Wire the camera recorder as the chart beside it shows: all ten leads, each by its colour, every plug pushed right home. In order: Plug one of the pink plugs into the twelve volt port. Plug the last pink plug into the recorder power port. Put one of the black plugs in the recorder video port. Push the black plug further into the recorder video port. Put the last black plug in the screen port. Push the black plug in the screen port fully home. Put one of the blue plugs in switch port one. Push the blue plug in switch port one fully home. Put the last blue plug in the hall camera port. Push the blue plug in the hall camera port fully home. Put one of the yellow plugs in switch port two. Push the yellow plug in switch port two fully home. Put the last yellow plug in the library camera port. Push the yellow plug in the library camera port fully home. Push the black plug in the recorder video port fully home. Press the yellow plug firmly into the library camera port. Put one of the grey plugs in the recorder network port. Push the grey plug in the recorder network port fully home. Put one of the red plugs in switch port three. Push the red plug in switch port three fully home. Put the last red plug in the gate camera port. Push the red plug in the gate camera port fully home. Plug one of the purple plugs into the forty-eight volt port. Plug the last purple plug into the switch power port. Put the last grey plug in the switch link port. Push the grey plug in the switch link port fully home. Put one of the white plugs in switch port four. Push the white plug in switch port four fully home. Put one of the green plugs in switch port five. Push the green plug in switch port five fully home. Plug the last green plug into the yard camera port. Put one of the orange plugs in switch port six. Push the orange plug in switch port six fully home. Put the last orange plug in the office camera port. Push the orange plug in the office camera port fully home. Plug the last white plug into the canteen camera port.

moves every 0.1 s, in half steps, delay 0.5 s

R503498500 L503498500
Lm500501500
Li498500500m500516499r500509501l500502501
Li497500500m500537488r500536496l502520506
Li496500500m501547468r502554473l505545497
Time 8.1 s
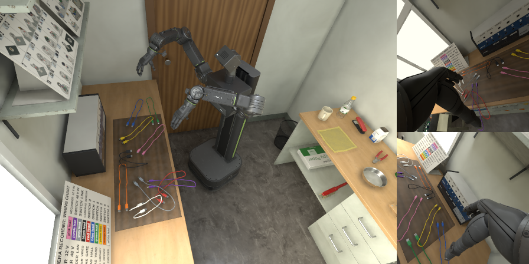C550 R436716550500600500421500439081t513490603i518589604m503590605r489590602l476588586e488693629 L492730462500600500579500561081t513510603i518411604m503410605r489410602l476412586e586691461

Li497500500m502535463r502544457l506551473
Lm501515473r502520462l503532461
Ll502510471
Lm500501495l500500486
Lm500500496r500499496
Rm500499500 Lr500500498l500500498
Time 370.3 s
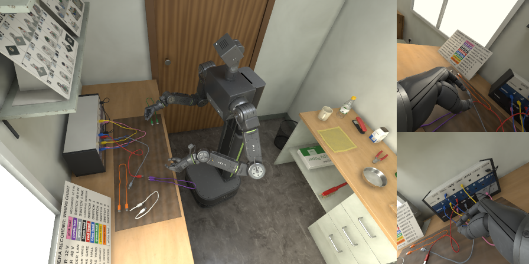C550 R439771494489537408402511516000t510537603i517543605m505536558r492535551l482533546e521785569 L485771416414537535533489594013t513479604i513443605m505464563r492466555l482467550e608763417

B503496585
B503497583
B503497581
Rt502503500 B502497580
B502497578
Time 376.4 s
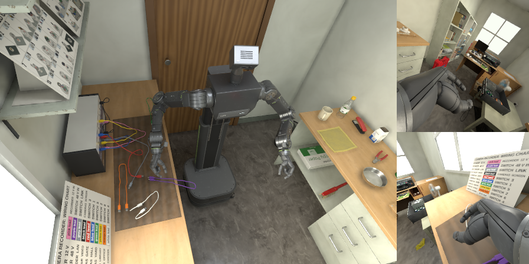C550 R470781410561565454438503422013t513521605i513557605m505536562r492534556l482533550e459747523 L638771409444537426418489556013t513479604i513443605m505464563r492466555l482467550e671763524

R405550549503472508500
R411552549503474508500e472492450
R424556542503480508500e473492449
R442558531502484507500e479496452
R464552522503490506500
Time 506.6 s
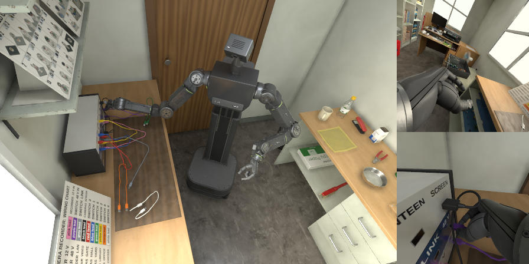C550 R360789537435575490485500599001t511530604i513549605m506538553r492535548l482534543e467768523 L580771406414537466459489591013t513479604i513443605m505464563r492466555l482467550e667763487

R501502501496500513500
R503504503493500523500
R503504503493500523500
hold
hold
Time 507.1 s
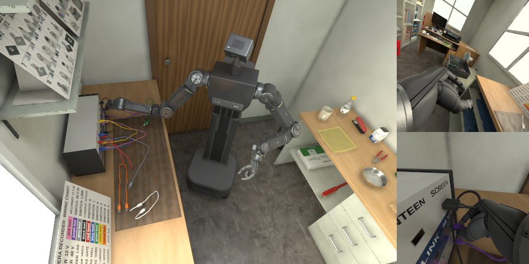C550 R360789537435575490485500599001t511530604i513549605m506538553r492535548l482534543e467768523 L580771406414537466459489591013t513479604i513443605m505464563r492466555l482467550e667763487

hold
hold
R497500500t504513496i503485494r500501499l500501500
R494500500t504521491i504477489
R491500498t505524489i505474487
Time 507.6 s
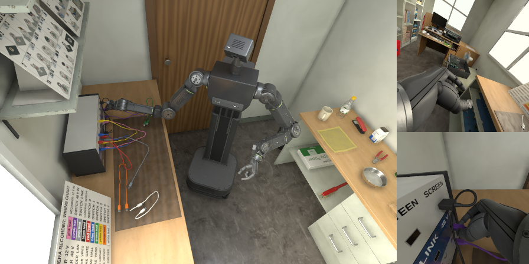C550 R360789537427568488485501599001t511530604i513549605m506538553r492535548l482534543e471771523 L580771406414537466459489591013t513479604i513443605m505464563r492466555l482467550e667763487

R490500496t505524489
R488502495i504474486
R488502495t507523490i505474487l500500499
R488504495
R488504492
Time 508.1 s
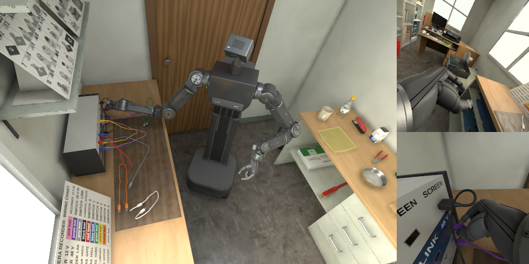C550 R360789538427567488485501599000t510531603i514549605m506538553r492536547l482535543e470770523 L580771406414537466459489591013t513479604i513443605m505464563r492466555l482467550e667763487

R487506491
R485506492t509523490r499501500
hold
R486504495t507524489
hold
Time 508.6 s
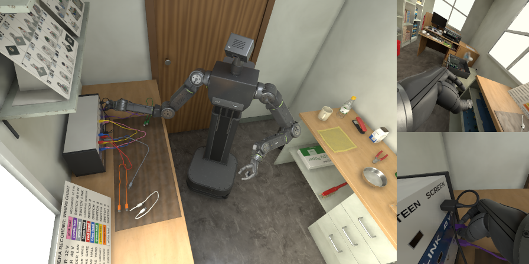C550 R359789537427567488485501599000t509531603i513549605m506538553r492536547l482535543e469769523 L580771406414537466459489591013t513479604i513443605m505464563r492466555l482467550e667763487

hold
hold
hold
R499502499t508522491i505474488
R501498501t508520492i505476489
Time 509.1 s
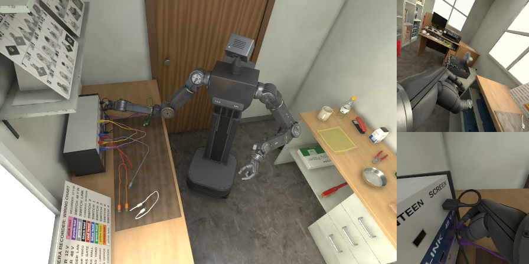C550 R358789537427567488485501599000t508532603i513550606m506538553r491536547l481535542e468768523 L580771406414537466459489591013t513479604i513443605m505464563r492466555l482467550e667763487

R503498503t506513495i503482492m500500502r500500501l500500501
Rt505501499i501495497m500499503r500499502l500499502
Rt505492501i500505499m500499507r501498507l501497505
Rt504491501i499507500m500499505r500499504l501498506
Rt503491501i499507500
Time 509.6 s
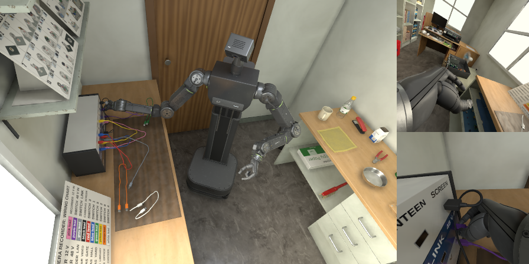C550 R358789537427567488485501599000t508532603i513550606m506538553r491536547l481535542e468769523 L580771406414537466459489591013t513479604i513443605m505464563r492466555l482467550e667763487

Ri500503501m499500502r500500502
Rl500500501
R504500501501498501500i500499500m500500502l500500501e503504508
R512500505501494501500m500500502r500500501e514512515
R522502509503488500500
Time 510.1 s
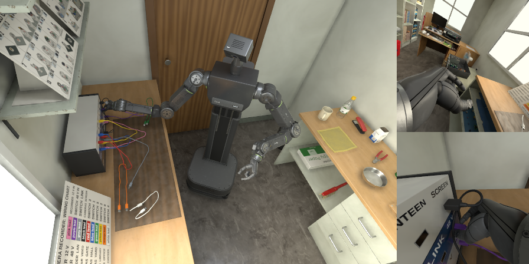C550 R358789537427567488485501599011t513523604i512556605m506536559r491535552l482532549e468769523 L580771406414537466459489591013t513479604i513443605m505464563r492466555l482467550e667763487

R530502511501486499500t500501500
R533504514503484497500t499502500r500499501
R526502510501488499500
hold
hold
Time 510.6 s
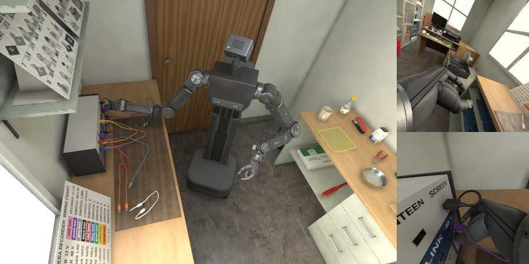C550 R359789537427567486482501598013t513520604i513556605m505536562r492535554l482532550e470771525 L580771406414537466459489591013t513479604i513443605m505464563r492466555l482467550e667763487

Rt500502500i500498500
Rt500504500i500495500
Rt500504500
Rt500504500i500495500
Rt500504500i501495500
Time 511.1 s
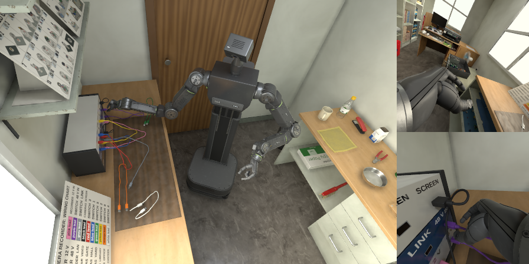C550 R363790538429568482475500597012t513522604i513556605m505536562r492534555l482532550e475774528 L580771406414537466459489591013t513479604i513443605m505464563r492466555l482467550e667763487

Rt500504500i501495500
Rt500504500i501495500
Rt500504500i500495500
Rt500504500i500495500
Rt500505500i501494499
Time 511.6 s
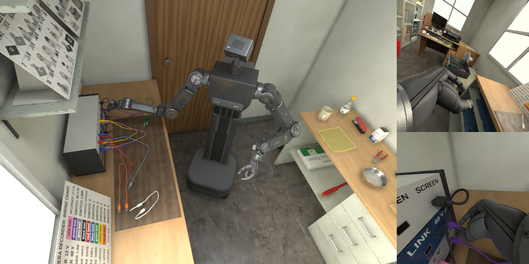C550 R363790538429568482475500597003t513528604i513550605m505536562r492534555l482532550e475774528 L580771406414537466459489591013t513479604i513443605m505464563r492466555l482467550e667763487

Rt500506500i501493498
Rt500507499i501497499
Rt500506498i501493498
Rt501512496i502486495m500500499r500500499l501501499
Rt501517493i503481492m500500497r500500497l501500498
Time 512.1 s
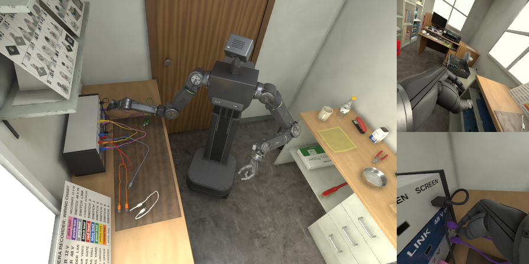C550 R363790538429568482475500597000t513531605i514545606m505536562r492534555l482532550e475774528 L580771406414537466459489591013t513479604i513443605m505464563r492466555l482467550e667763487

Rt502519493i504480492l501500498
Rm500500497l501500498
R497500500m500500497r500500498l500500498
R493500499r500500498l500500498
R491500498m500500497r500500498l500500498
R490500496r500500498
R488500495m500500498r500500498l500501498
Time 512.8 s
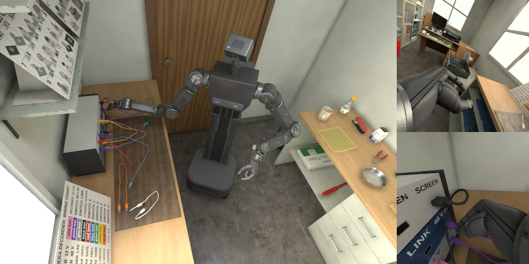C550 R364790538429568482475500597000t512532605i514544606m505536559r492534553l483533548e475774528 L580771406414537466459489591013t513479604i513443605m505464563r492466555l482467550e667763487

R487500494m500500498r500501498
R487500494m500501498
R486500495r500501499l500501499
R486502495m500501499r500501499
Rl500501499
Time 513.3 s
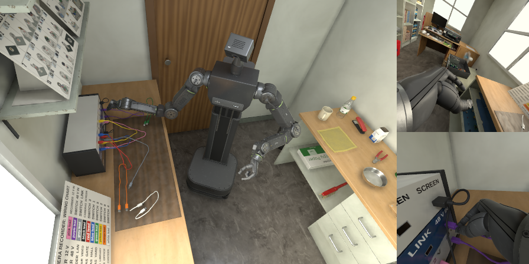C550 R363789538429568482475500597000t512532605i514544606m505536555r492533550l482533545e474774527 L580771406414537466459489591013t513479604i513443605m505464563r492466555l482467550e667763487

hold
Rr499501499
hold
hold
R491500498
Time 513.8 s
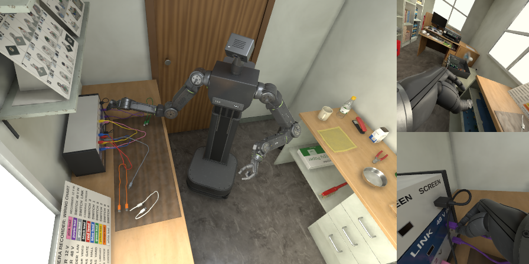C550 R363789538429568482475500597000t512533605i514544606m505538553r492535548l482535543e473773527 L581771406414537466459489591013t513479604i513443605m505464563r492466555l482467550e667763487

R496500499
R497500500
R497500500t502518493
R497498500t501512495i502488495m500500502r500500501l500500501
Rt501500498i500501499m500500505r500499503l500499503
Rt500492499i499510499m500499508r500499505l501498506
Rt500490500i499510499l500499503
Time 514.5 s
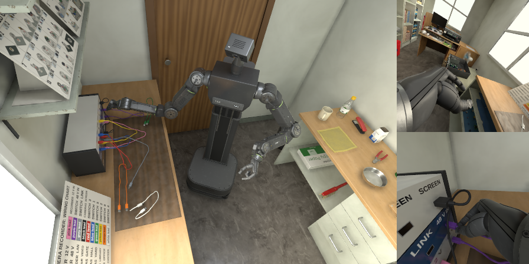C550 R363789538429568482475500597000t512533605i514545606m505538553r491536547l482535543e474773527 L580771406414537466459489591013t513479604i513443605m505464563r492466555l482467550e667763487

Rt501491500i499510499
Ri500504500m500500502r500500502l500500501
Rt500499500
Ri500499501
R507496504r500500502l500500501
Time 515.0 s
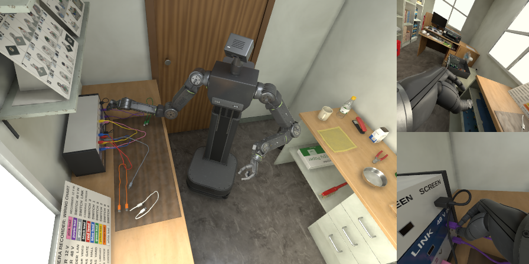C550 R362789538429568482475500597005t512527604i513552605m505537560r491535552l482533547e474773527 L580771406414537466459489591013t513479604i513443605m505464563r492466555l482467550e667763487

R512492505
R519490506
R527486508r500499501l501500501
R544476510
R562464512
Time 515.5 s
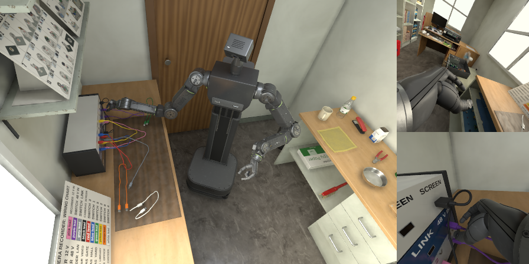C550 R362789538429568482475500597011t512523604i513556605m505537562r491535554l482533548e474773527 L580771406414537466459489591013t513479604i513443605m505464563r492466555l482467550e667763487

R580454513
R587448514
R578452511e550524504
R561462510
R537476507
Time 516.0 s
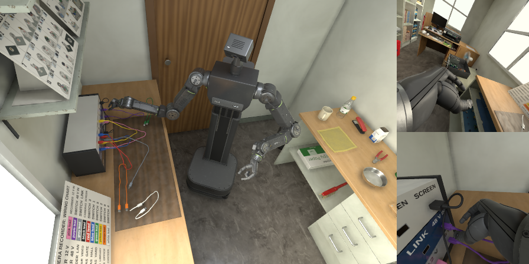C550 R367786539429568482475500597011t512523604i513555606m505537562r491534556l482533550e477775527 L580771406414537466459489591013t513479604i513443605m505464563r492466555l482467550e667763487

R519488503
hold
hold
hold
hold
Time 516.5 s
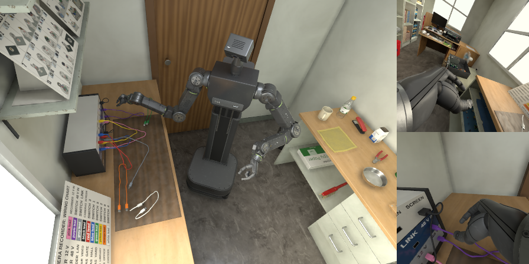C550 R383777541429568482475500597011t512523604i513555606m505537562r491534556l482533550e488781528 L580771406414537466459489591013t513479604i513443605m505464563r492466555l482467550e667763487

hold
R507492490500496500500t500505500i500494500
R513484474500492500500
R523470445500486500500t500505500i500493500
R531458420501480499500t500504500i501493500e515498460
R540446399501474499500t500504500i501493499e521490422
R546442386500470497500t500504500i501494499e529480387
R549438380499468499500t500505500e533472376
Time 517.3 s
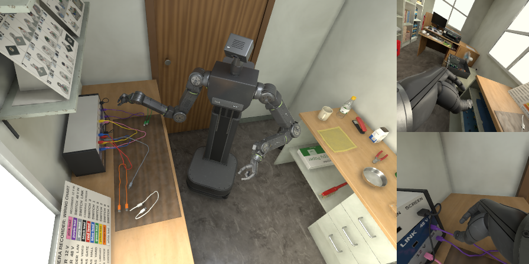C550 R384777541429568481474500597009t512524604i513554606m505537562r491534556l482533550e489781528 L580771406414537466459489591013t513479604i513443605m505464563r492466555l482467550e667763487

R550442378499468499500t500505500e539464379
R550452376500468500500t500505500e542468403
R550464373501468499500t501505498i501494498r500500499e539482441
R550480370501466499500m500500498r500500498l500500498e533500484
R551492368501466499500m500500497e525512511
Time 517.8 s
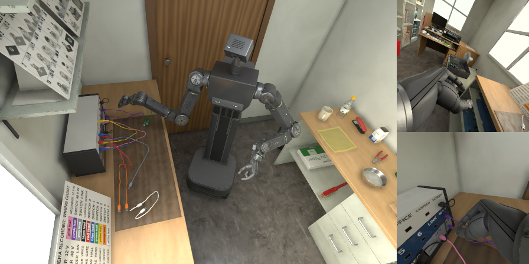C550 R391768522434569471459500591000t513531605i514543606m505537562r491534556l482533550e494779512 L580771406414537466459489591013t513479604i513443605m505464563r492466555l482467550e667763487

R551502366499464499500t501505498r500500498l500500498e520516523
R552506364500464497500i501495498m500500498r500500498l500500498e512514522
R552510364500464497500m500500498e509510517
R552514367500464497500r500501498e505508512
R550530373500466497500t500506499e508508512
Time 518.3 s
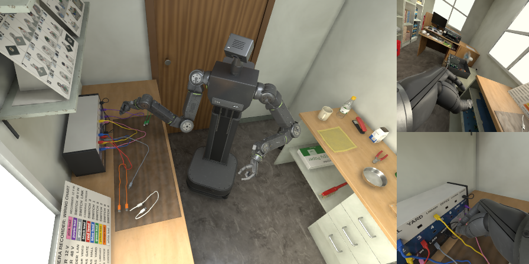C550 R401760496442570458440499580000t513534604i514542605m505537561r491534555l482533549e501776501 L580771406414537466459489591013t513479604i513443605m505464563r492466555l482467550e667763487

R546546380500466497500t500505499e509510517
R544568389500470500500e508512526
R540586396500472500500i501496498e502516537
R540600402500474500500t500500499i500501500m500500501r500500501l501500501e503514532
R537608405500474497500t500492500i499509501m500500503r500500502l500500501e501510525
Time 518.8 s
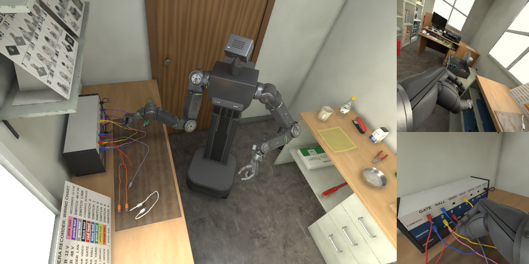C550 R412761468455571446423499564000t513534604i514542605m505537558r491534552l482533547e503778504 L580771406414537466459489591013t513479604i513443605m505464563r492466555l482467550e667763487

R537610405500474497500t500487500i498514501m500500504r500499503e484508526
R538610407500474497500i498513500l500500501e461504532
R532608416500476497500r500500502l500500501e441500536
R528608431500480497500m500500501l500500501e432494533
R519602452500486497500l500500501e435492530
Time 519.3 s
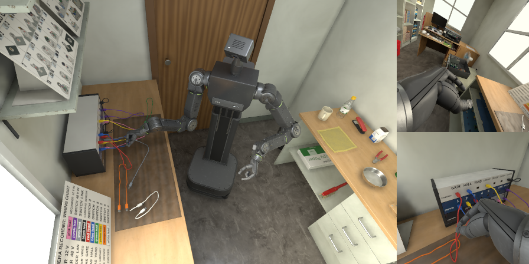C550 R420775445466571439412499548000t512533604i515544605m505537558r492534552l482533547e505780508 L580771406414537466459489591013t513479604i513443605m505464563r492466555l482467550e667763487

R513592474501490499500e450492522
R505574491l501500501
R501554501
R499530504
R499514504
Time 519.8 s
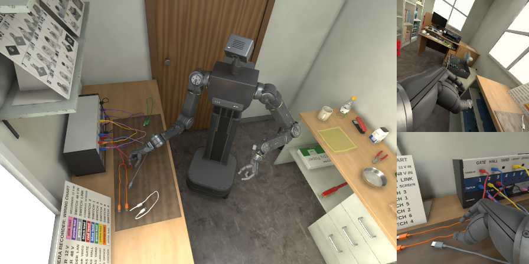C550 R427796427477572435406500533014t512521605i513558605m505537562r492534555l482533548e495780514 L580771406414537466459489591013t513479604i513443605m505464563r492466555l482467550e667763487

Rt500501500
R500502503
hold
hold
hold
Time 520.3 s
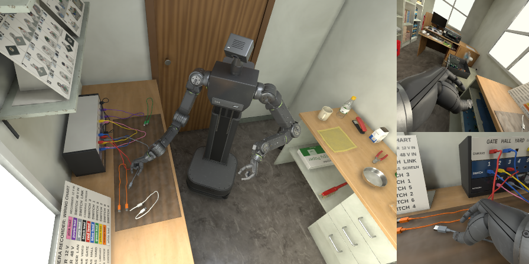C550 R429808424479572434405500530014t512521605i513558605m505537562r492534555l482533549e492779515 L580771406414537466459489591013t513479604i513443605m505464563r492466555l482467550e667763487

hold
hold
R497498503
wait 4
R495500493500498500500t500498500i500502500
R492504482501494501500
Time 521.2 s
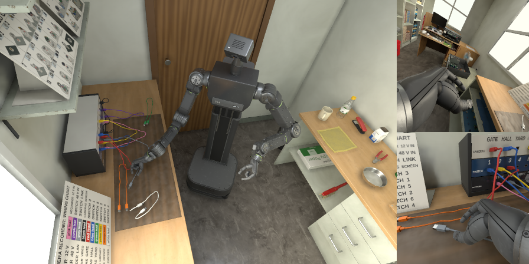C550 R428809425479572434405500530013t513522605i513558605m505537562r492534555l482533549e492780516 L580771406414537466459489591013t513479604i513443605m505464563r492466555l482467550e667763487

R484508464503490503500
R478514450504486504500
R477520447504484504500
R479524454504486504500
R484526467
R490528478
R497524489
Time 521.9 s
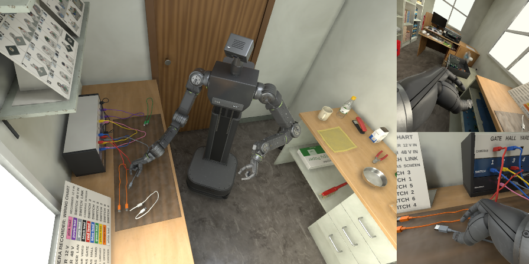C550 R427810421481573434404499527016t512520605i513560605m505537562r492534555l482533549e489777511 L580771406414537466459489591013t513479604i513443605m505464563r492466555l482467550e667763487

R500518494
hold
R500504500
hold
Rt500503500i500497500
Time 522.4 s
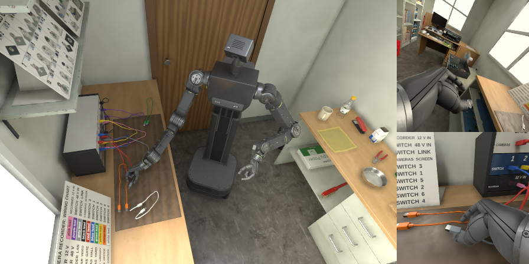C550 R423815413484574435402496520016t512520605i513560605m505537562r492534555l482533549e487773505 L580771406414537466459489591013t513479604i513443605m505464563r492466555l482467550e667763487

Rt500506500i500495500
Ri500495500
Rt500505500i500495500
Rt500504500i500495500
Rt500504500i501495500
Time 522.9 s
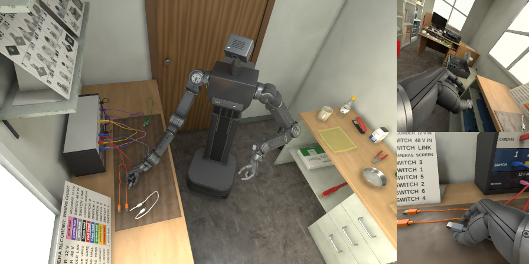C550 R423817412484574435402496520016t513520605i513560605m505537562r492534555l482533549e487772503 L580771406414537466459489591013t513479604i513443605m505464563r492466555l482467550e667763487

Rt500505500i501495500
Rt499502499i500497499
Rt500506498i501493498m500500499r500500499
Rt501510496i502489496m500500497r500500497l500500498
Rt501512496i502488496
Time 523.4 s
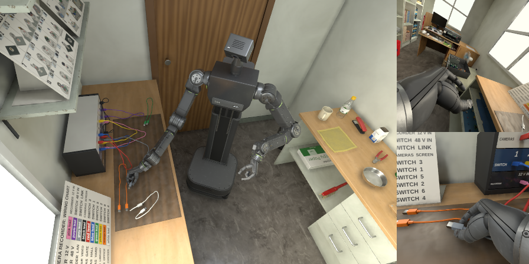C550 R423817412484574435402496520005t513527605i513552606m505537562r492534555l482533549e487772503 L580771406414537466459489591013t513479604i513443605m505464563r492466555l482467550e667763487

Rt501513496i502487495m500500497
Rt501512496m500500497r500500498l501500498
Rr500500498
Ri501488496m500500497r500500498l500500498
hold
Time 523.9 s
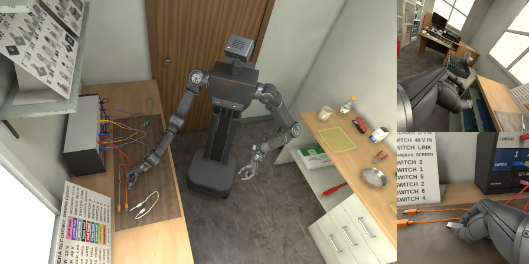C550 R423817412484574435402496520003t513528604i514550606m505537560r492534553l482533548e487772503 L580771406414537466459489591013t513479604i513443605m505464563r492466555l482467550e667763487

Rm500500498r500500498l500500498
R501496501t502514495i503486495m500500498r500500498
R501490501t502516495i503484494m500500498l500501498
R500480503t502516494m500500498r500501499
R500462506500504500500m500501498r500501499
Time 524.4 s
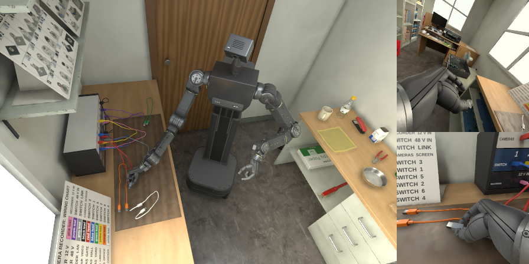C550 R423817412484574435402496520003t513528604i513550605m505537556r492534551l482533546e487772503 L580771406414537466459489591013t513479604i513443605m505464563r492466555l482467550e667763487

R499444513500510500500l500501499
R501420523501520499500e503508511
R502404534500530497500e507508507
R504390544500538497500i502483493r500501499e511504499
R501382552499544499500
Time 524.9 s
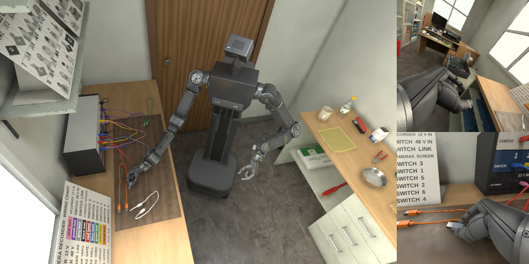C550 R423815412484574435402496520002t513529604i514550606m506537553r492534548l482534543e487773503 L580771406414537466459489591013t513479604i513443605m505464563r492466555l482467550e667763487

R498382562499548499500
R494386573499548499500e528498474
R486392584501546499500e560498457
R481400599501544499500e586494440
R476406610501544499500e594484428
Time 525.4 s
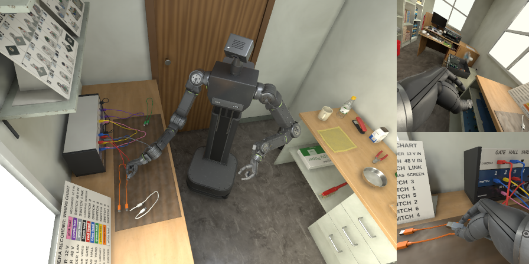C550 R423799418474575438407498536003t513529604i513550605m506538552r492535547l482535542e488774505 L580771406414537466459489591013t513479604i513443605m505464563r492466555l482467550e667763487

R475414617501544499500e584472428
R472422623501544499500e565466434
R471432625503542497500e544464442
R469450631503542497500e525470458
R467466635501540499500e510480474
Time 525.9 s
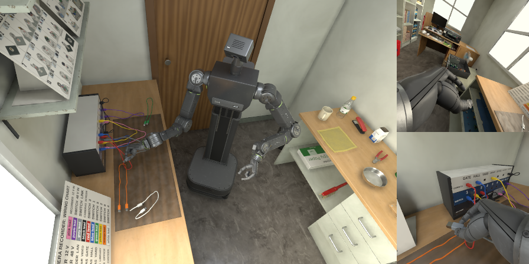C550 R420776433458574448422499562003t513529604i513550605m506538552r492535547l482535542e496774500 L580771406414537466459489591013t513479604i513443605m505464563r492466555l482467550e667763487

R465482641503540500500e497490489
R465490643503538500500e486496498
R464496645501538499500e476500503
R464500645501538499500e468502509
R459506644501534499500e460506518
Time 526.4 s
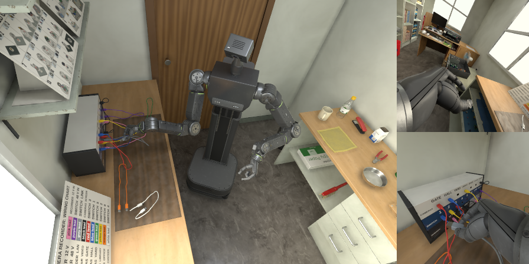C550 R414762461446575463444500583003t513529604i513550605m506538552r492535547l482535542e509768487 L580771406414537466459489591013t513479604i513443605m505464563r492466555l482467550e667763487

R457514644501528499500e453514531
R452522640501520499500e455512529
R449530637e461500513
R446538632e463490499
R443546623501504501500e459496509
